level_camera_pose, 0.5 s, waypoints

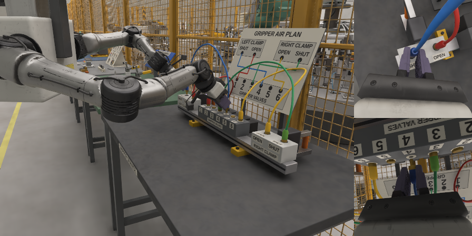R 177 266 989, 63 72 29, -42 0 91, 14. L 35 264 1302, 73 68 -1, -2 0 -100, 14. Base. Camera 409, 0 31 95, 100 0 0
R544566497563572529458500591014 L509566576573568499498500400014 B500500500

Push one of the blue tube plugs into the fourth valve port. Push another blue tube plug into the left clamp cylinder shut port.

R544570497562573529458501591000 L508570576573568499498501400000
